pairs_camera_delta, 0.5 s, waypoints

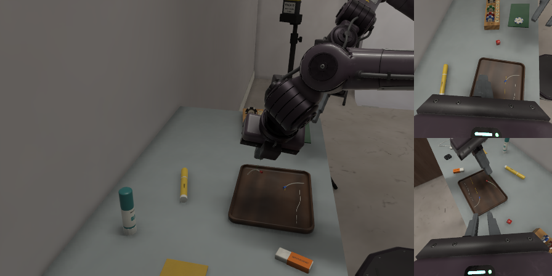R 247 -54 836, -41 90 -14, -79 -28 55, 20. L 113 32 739, -10 41 91, 98 20 2, 0. Camera 462, 0 -90 -44

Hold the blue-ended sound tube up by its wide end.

R: position x=+0 y=+0 z=+0 | L: position x=-3 y=+11 z=-9 rotation rx=-1.0 ry=+1.8 rz=+2.4
